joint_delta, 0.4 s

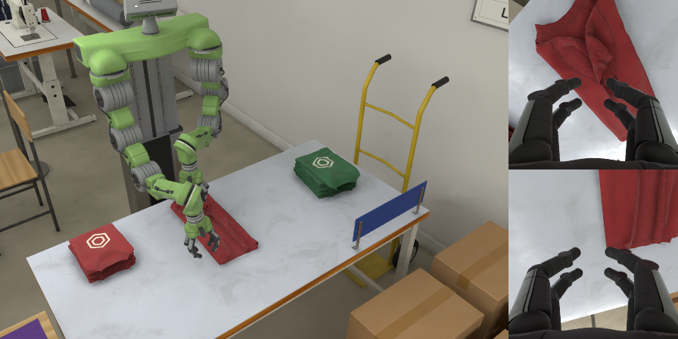R joints -4 15 23 75 133 141 51, 561 -132 88, 4 13 -99, 16 98 14, 35, tips 19 -26 147, 18 25 147, -18 25 146, -18 -25 147. L joints -47 -36 69 81 115 150 37, 304 -22 102, 3 4 -100, 60 80 5, 35, tips 19 26 147, 18 -26 147, -18 -26 146, -18 26 146. Torso joints 740. Base. Camera 1719 -737 1322, -67 48 -57, 58 81 -1

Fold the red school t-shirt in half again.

R475510527452464510328502t500499500i500501500m500501500r500499500 L597508529455534468339501t500500500i500499500m500499500r500501500 B500500500
